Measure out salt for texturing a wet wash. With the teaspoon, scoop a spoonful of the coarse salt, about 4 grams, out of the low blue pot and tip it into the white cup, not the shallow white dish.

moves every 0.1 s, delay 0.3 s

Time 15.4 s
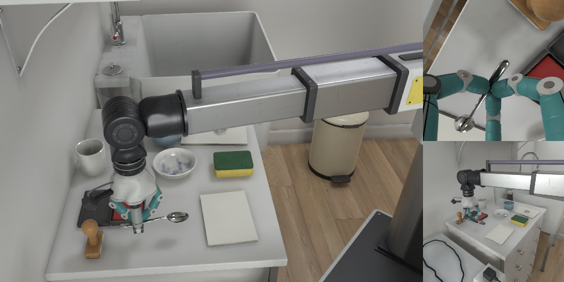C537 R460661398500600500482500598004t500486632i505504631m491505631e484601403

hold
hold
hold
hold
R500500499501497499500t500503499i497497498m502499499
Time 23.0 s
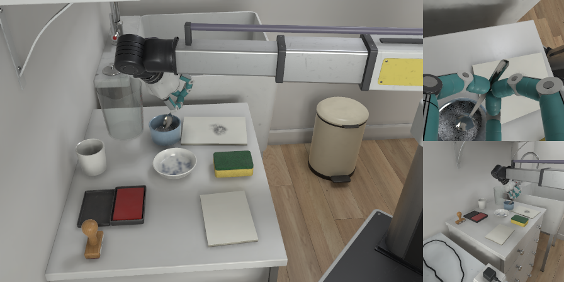C537 R479650499540575552577504436004t500486632i505504632m492505631e479602463

hold
hold
hold
hold
hold
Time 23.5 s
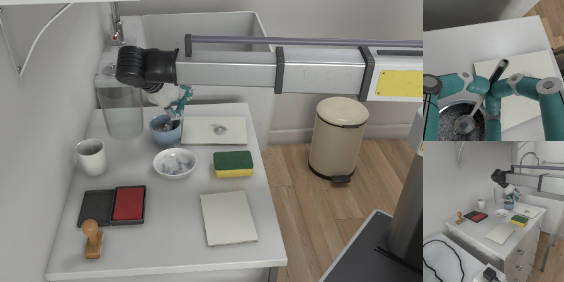C537 R479655499541574553577504436004t500486632i505504632m492505631e478609463

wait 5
R499502498499500502500
R499503496499499504500
R498504494500499507500
R498505493500499508500
R497506492500499508500
R497506492499499507500
R497505494499500506500
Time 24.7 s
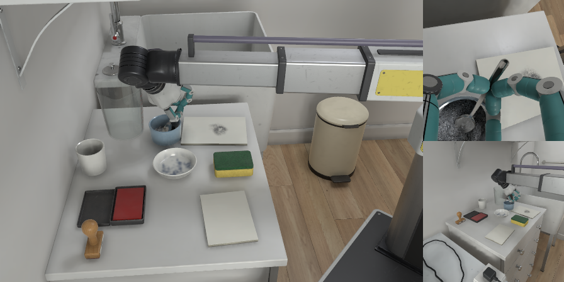C537 R478656497536577553577508437004t500486632i505504632m492505631e480609462

R498504497
hold
R500501500500500501500
hold
hold
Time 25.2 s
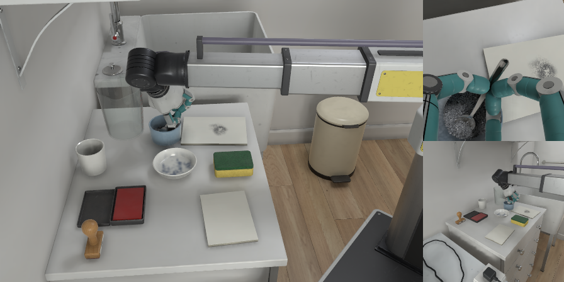C537 R476658494527581553576515437004t500486632i505504632m492505631e485609459

hold
hold
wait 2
R500498500
R500493500e500492500
R500485500e499485500
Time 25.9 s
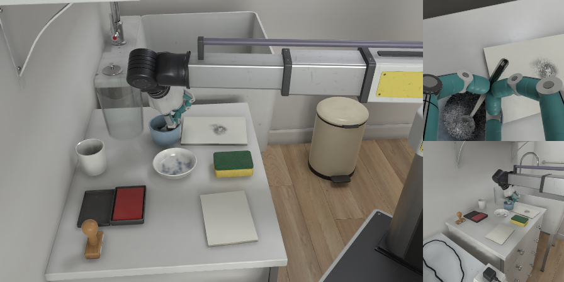C537 R476659494526581553576516437004t500486632i505504632m492505631e485609459

R500479500e499480500
R500479500e500479500
R500485500e500486500
hold
hold
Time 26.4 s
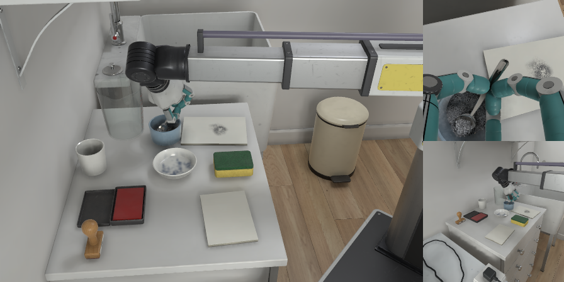C537 R476654494526581552576516437004t500486632i505504632m492505631e485604459

hold
hold
hold
hold
hold
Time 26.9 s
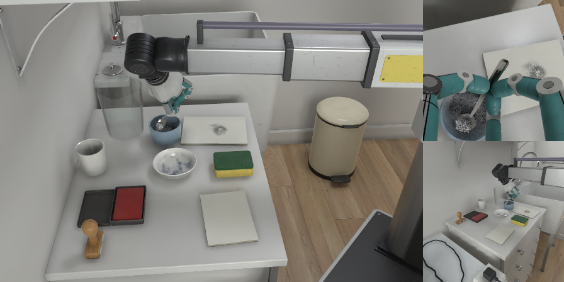C537 R476650494526581553576516437004t500486632i505504632m492505631e485600459

hold
R500501500
R500503500498500502500
R500506500495499504500
R502509502493499506500
